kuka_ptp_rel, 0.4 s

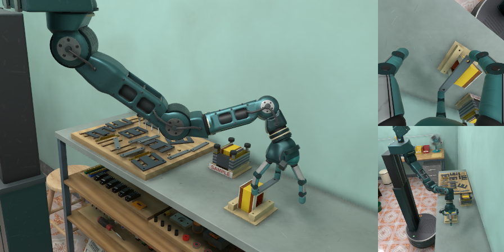R joints 39 47 62 -27 -79 -138, 504 -407 117, 0 0 -100, -12 99 0, 134, tips 0 -80 152, 62 36 152, -64 37 153. Torso joints 716. Base. Camera -315 -943 665, 61 71 -36, 77 -64 5

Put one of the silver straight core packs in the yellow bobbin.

PTP_REL {A1 0.04, A2 0.16, A3 -0.14, A4 0.02, A5 0.00, A6 -0.05}
GRIP(118.6)
SET_torso({t1 -5.2})
